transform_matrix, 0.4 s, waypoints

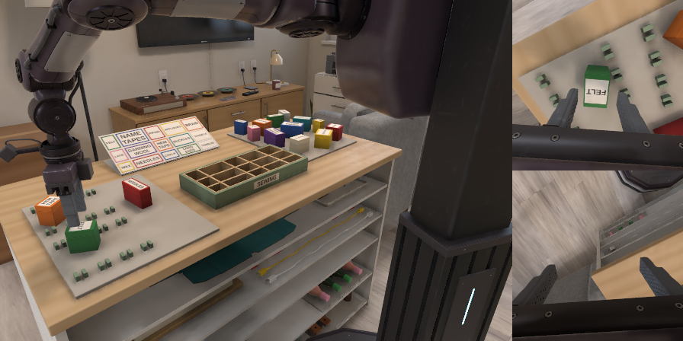R 394 -378 168, -1 0 -100, 0 100 0, 110. L 213 649 92, -1 0 -100, 100 -9 -1, 51. Base. Camera -489 490 467, 87 -28 -41, -31 -95 0
right matrix: -1.000 0.003 -0.006 0.394 0.003 1.000 -0.002 -0.378 0.006 -0.002 -1.000 0.168; gripper: 0.110
left matrix: 0.086 0.996 -0.010 0.213 0.996 -0.086 -0.003 0.649 -0.004 -0.010 -1.000 0.092; gripper: 0.051
base: 0.000 0.000 0.000

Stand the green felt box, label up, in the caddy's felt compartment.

right matrix: -1.000 0.003 -0.004 0.393 0.003 1.000 -0.001 -0.378 0.004 -0.001 -1.000 0.168
left matrix: 0.084 0.996 -0.010 0.211 0.996 -0.084 -0.002 0.647 -0.003 -0.010 -1.000 0.060
